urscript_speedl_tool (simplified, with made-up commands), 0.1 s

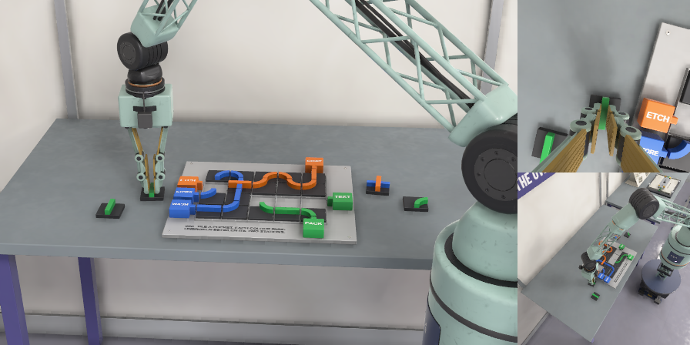R -260 890 1703, 0 100 0, 100 0 4, 11. Base. Camera 926, 0 45 89, 100 0 0

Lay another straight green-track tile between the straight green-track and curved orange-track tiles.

speedl(in_tool([-0.001, 0.000, -0.089, 0.00, 0.00, 0.00]), a=5)
rq_move(255)
set_base([0.000, 0.000, 0.00])
